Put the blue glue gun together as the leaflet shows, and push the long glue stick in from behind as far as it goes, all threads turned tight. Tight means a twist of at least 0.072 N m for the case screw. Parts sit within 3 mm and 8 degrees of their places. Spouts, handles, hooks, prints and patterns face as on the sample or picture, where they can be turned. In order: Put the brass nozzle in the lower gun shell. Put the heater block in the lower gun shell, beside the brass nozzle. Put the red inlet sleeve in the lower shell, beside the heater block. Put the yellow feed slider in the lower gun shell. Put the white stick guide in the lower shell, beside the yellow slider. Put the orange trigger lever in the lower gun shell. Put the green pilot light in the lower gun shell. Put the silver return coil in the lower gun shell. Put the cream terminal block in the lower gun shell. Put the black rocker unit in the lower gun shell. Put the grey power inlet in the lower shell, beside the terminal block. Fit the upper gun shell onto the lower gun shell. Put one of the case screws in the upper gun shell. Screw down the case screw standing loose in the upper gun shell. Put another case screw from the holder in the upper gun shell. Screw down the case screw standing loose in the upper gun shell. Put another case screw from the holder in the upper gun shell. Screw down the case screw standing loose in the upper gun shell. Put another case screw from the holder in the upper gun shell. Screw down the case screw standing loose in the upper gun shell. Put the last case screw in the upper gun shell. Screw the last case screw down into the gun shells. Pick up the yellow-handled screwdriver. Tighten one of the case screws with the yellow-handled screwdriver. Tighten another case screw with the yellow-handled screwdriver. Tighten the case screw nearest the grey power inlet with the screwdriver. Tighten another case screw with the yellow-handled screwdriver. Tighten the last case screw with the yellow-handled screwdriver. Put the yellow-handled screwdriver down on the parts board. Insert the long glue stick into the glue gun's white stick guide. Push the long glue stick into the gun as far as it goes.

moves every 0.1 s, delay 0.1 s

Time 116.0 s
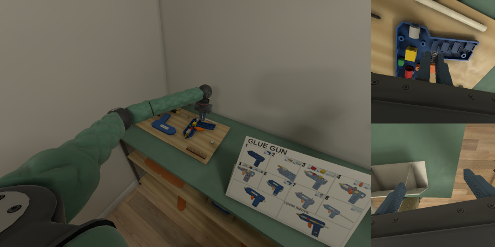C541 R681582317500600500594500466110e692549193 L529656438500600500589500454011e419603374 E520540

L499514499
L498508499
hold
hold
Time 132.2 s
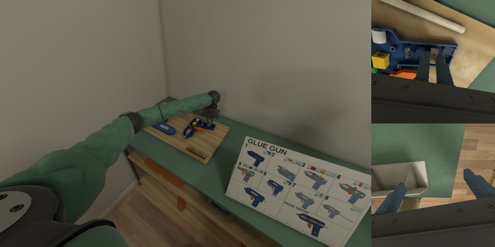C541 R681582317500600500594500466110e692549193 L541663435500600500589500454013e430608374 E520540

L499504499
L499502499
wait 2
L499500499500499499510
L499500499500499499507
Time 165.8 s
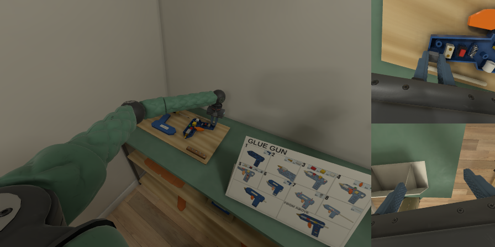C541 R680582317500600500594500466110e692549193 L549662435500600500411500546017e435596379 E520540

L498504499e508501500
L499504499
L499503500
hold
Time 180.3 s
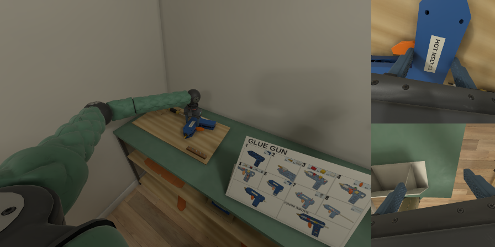C541 R681582317500600500594500466110e692549193 L511659431500600500411500546069e399593372 E520540

L499504500
L499504500
L500504500
L499504500
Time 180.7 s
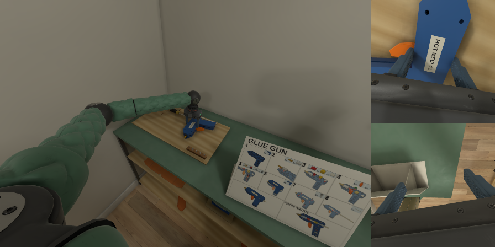C541 R681582317500600500594500466110e692549193 L511661431500600500411500546069e399594372 E520540

L498504499
L499502499
hold
hold
L499500500500500500510
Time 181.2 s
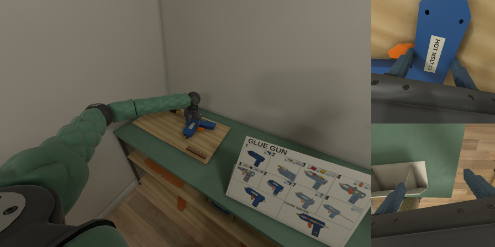C541 R681582317500600500594500466110e692549193 L511663432500600500411500546069e399595372 E520540

L499500500500500500507
hold
hold
hold
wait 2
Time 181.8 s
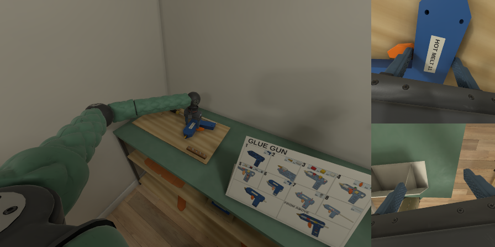C541 R681582317500600500594500466110e692549193 L511663432500600500411500546076e400595372 E520540

hold
L499487499
L498477498500499500496
L498475494500496500500e501491503
L497479487500493500493e499493502
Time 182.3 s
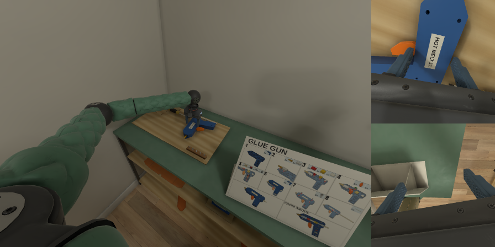C541 R681582317500600500594500466110e692549192 L511659431500600500411500546072e399594372 E520540

L496487480500488500500e495498499
L495495475500484500493
L495499472500482500500
L495499471500482500493
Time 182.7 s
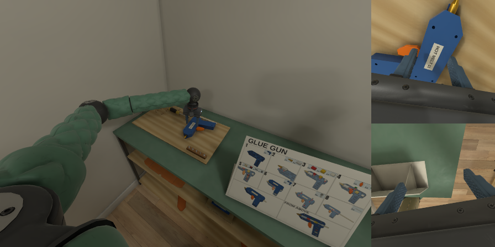C541 R681582317500600500594500466110e692549193 L510653424500600500405500530058e394591371 E520540

L495500470500482500500
L495499471500482500492
L495500471499482500500
L495499472499482499493
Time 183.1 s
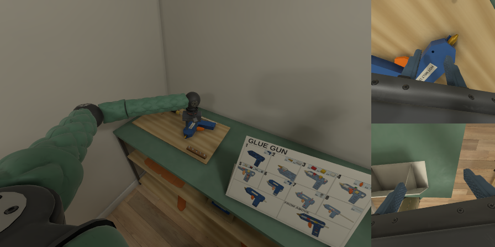C541 R681582317500600500594500466110e692549193 L508653411500600501400500503043e389594368 E520540

L495499471500482500500
L495500470500482500493
L495500471500482500500
L494500471500482500493
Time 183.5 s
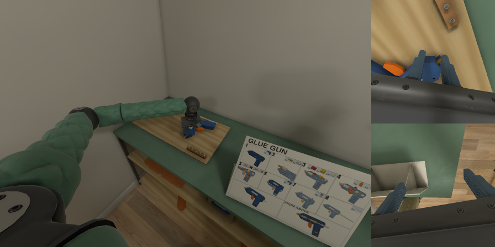C541 R681582317500600500594500466110e692549193 L507654399500600501403500477029e385596365 E520540

L495500471499482500500e496505496
L495499472499483500500
L496500479500488500500
L497502487500492500500
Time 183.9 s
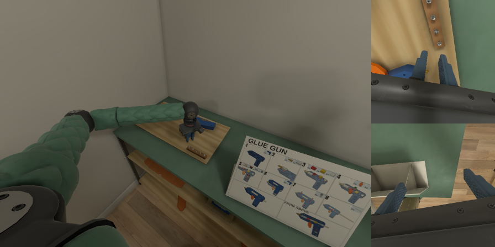C541 R681582318500600500594500466110e692549193 L505654387500600500412500452022e381598362 E520540

hold
L499500498500499500497
hold
hold
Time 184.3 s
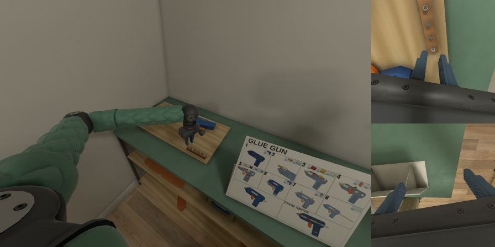C541 R681582318500600500594500466110e692549193 L505655384500600500416500446022e380599362 E520540

hold
hold
hold
L499505500
L499512500500500499496
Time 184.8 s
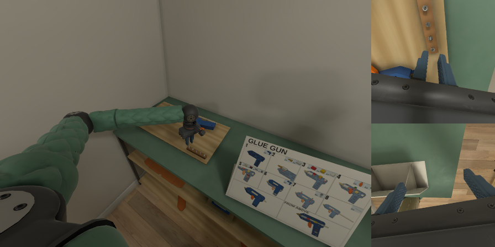C541 R681582318500600500594500466110e692549193 L505655384500600500416500446019e380599362 E520540

L499516499
L499515499
L499513499
L499508500500500500500
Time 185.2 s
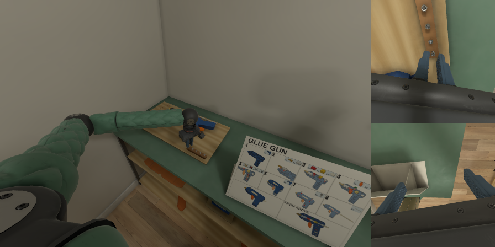C541 R681582318500600500594500466110e692549193 L505661384500600500416500446015e380602361 E520540

L499503500
hold
L499499499
hold
L499499499500500500491
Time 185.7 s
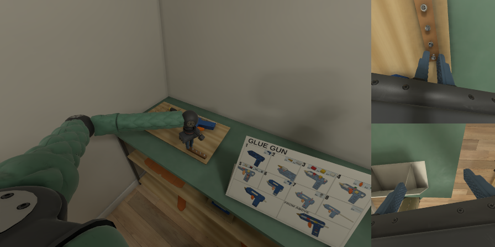C541 R681582318500600500594500466110e692549193 L505664384500600500416500446015e381603360 E520540

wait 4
L499499499500500500497
hold
hold
L499489500
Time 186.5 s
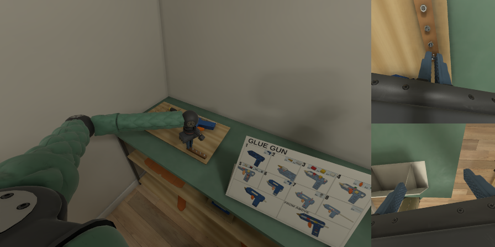C541 R681582318500600500594500466110e692549193 L505664384500600500416500446008e381603360 E520540

L499479501
L501472507500498500500
L504471516500496500500
L509481532500492500500
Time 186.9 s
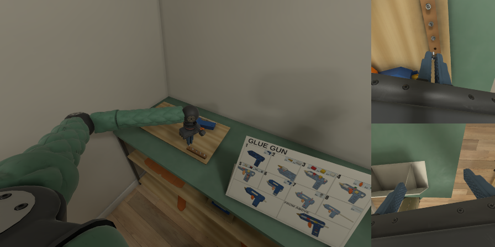C541 R681582318500600500594500466110e692549193 L505655386500600500417500444008e381600362 E520540

L514493544500489500500
L516499552500488500500e531500515
L516499553500487500500e533499515
L516498554501487500500e535500514
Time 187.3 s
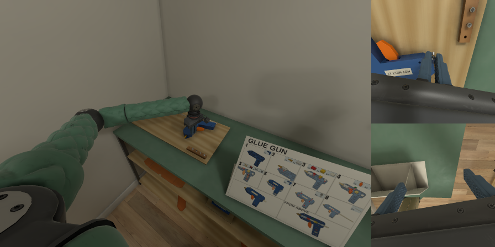C541 R681582318500600500594500466110e692549193 L511652406500600499427499432008e390599366 E520540

L516499552501487500500e537501514
L516498553501487499500
L516499552501487499500
L514499548501488500500
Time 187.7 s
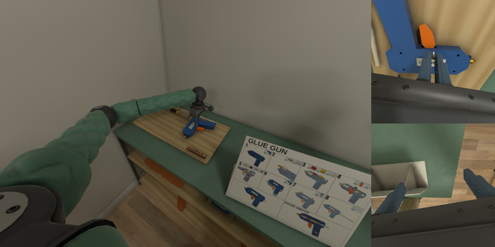C541 R681582317500600500594500466110e692549193 L519652428500600499441499419008e403598372 E520540

L512499542501490500500
L507502527501494500500
L502507510
L499505501501499500500
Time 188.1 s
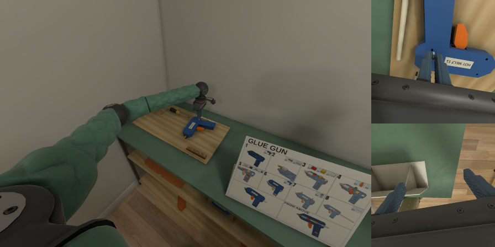C541 R681582317500600500594500466110e692549192 L523653443500600499451499413008e415598375 E520540

hold
L499499499
hold
hold
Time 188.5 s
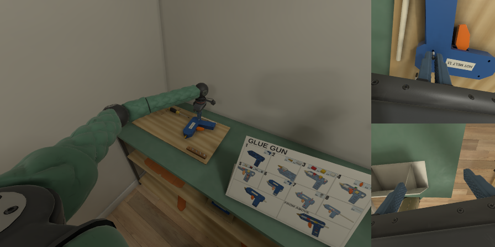C541 R681582317500600500594500466110e692549193 L523654443500600500452500412008e416599375 E520540

hold
L499499500
L499502499
L499504499
L499505499
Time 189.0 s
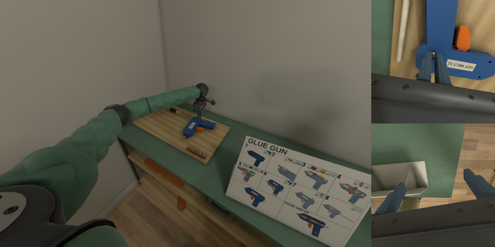C541 R681582317500600500594500466110e692549193 L523655443500600500452500412008e416599375 E520540

L499504500
L499504500
L499504499
L498504499
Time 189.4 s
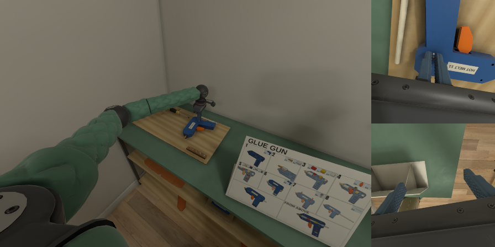C541 R681582317500600500594500466110e692549193 L523657443500600500452500412008e416600375 E520540

L498502499
L499500500
hold
hold
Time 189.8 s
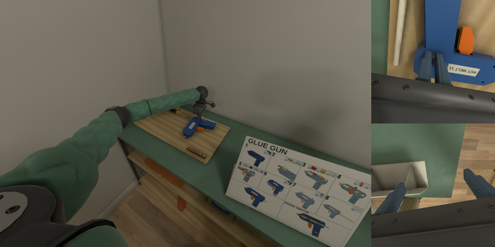C541 R681582317500600500594500466110e692549193 L523659443500600500452500412008e416601375 E520540

L499498499500500500507
hold
hold
hold
hold
